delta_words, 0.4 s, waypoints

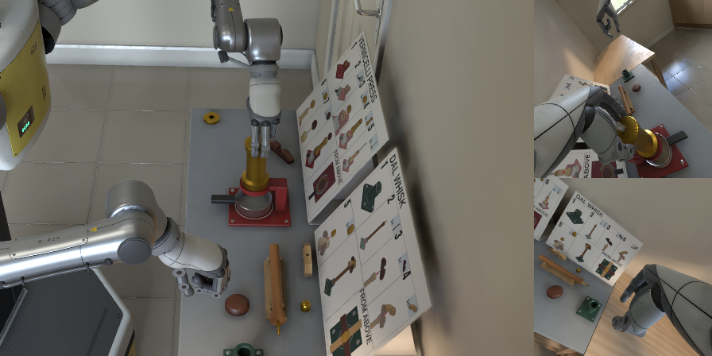R -55 1126 928, 0 100 0, 100 0 -1, 17, tips 15 28 134, 17 74 135, 6 47 80, -11 43 71. L 38 1192 1404, 1 100 1, -12 -1 99, 48, tips 13 -18 134, 25 -82 135, 7 -82 135, -11 -46 60. Camera 1397, 3 68 73, 100 -5 0

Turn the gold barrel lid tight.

R right 1 down 1 away 1 ccw 1 close 1t500500500i500499500m500500500r500501499 L right 0 cw 47 close 14t502470493i499515497m500513496r500500500
